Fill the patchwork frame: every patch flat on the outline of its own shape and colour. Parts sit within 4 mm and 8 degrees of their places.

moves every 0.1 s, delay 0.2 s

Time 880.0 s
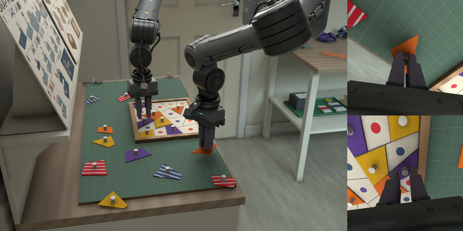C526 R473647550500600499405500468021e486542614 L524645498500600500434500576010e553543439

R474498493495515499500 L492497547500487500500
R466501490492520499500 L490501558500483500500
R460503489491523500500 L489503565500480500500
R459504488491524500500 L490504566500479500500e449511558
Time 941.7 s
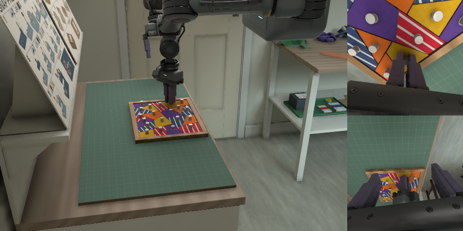C526 R486620630512594468594500535094e522539709 L496652588499600500426500567010e505548524

hold
hold
L500497500
L500491500
L500485499
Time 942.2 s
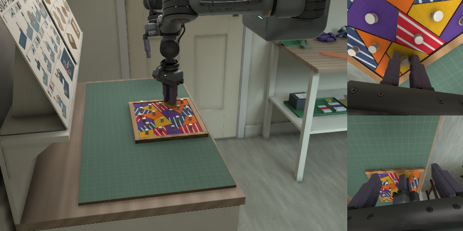C526 R486620630512594468594500535094e522539709 L496653588500600500426500567021e505548524

L500481498
L501478491501497499500
L503476480501494499500
L505474464502489498540e500483454
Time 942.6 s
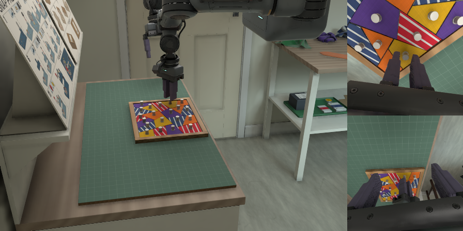C526 R486620630512594468594500535094e522539709 L496646588500600500426500567021e504543521

L507474449505484496540e506483435
L508474438506479496540e514489419
L509475434507475496540e526494411
L510478434508473496540e538496411
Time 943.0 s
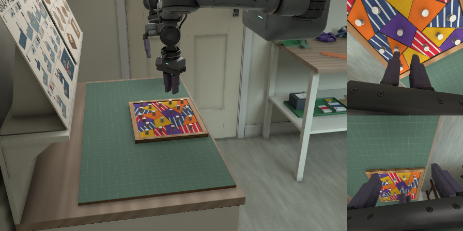C526 R486620630512594468594500535094e522539709 L498634570503600506414499550028e508537493

L510480434508474497540e549497416
L508482440507479498530e553497429
L507487450505484498500e548499448
L505490465503489499500
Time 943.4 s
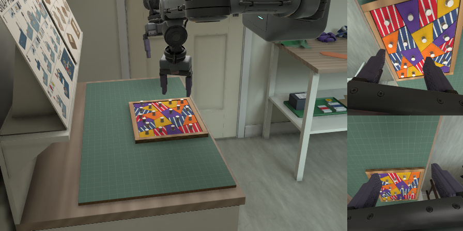C526 R486620630512594468594500535094e522539709 L503624540502598519401499513086e529535457

L502493481502495500500
L500497492501498500500
L500499497
hold
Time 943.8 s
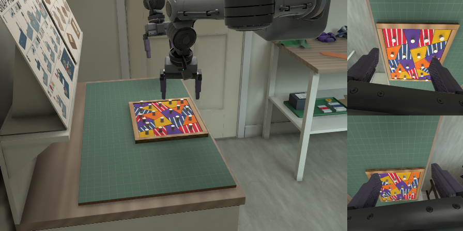C526 R486620630512594468594500535094e522539709 L505620527499597525400499499094e540535448

hold
hold
hold
hold
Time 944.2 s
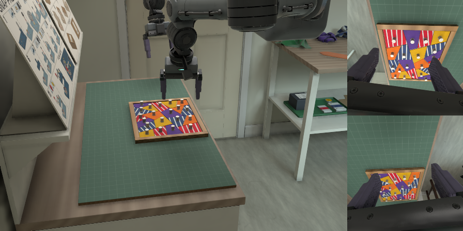C526 R486620630512594468594500535094e522539709 L505620527499597524400500499094e540535447

hold
hold
hold
hold
